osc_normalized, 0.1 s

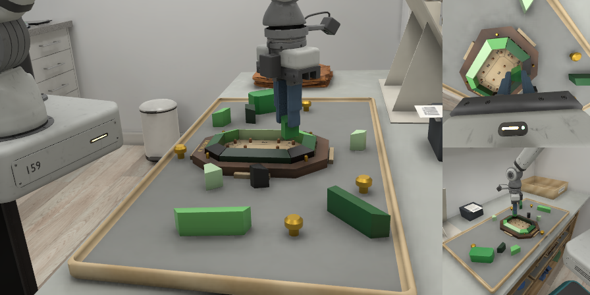R 528 213 98, 0 0 -100, 88 -48 0, 21. Camera 833 -497 340, -50 79 -35, 86 51 -7

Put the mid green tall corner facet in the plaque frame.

[0.001, -0.001, -0.010, 0.002, 0.005, 0.002, 1.00]
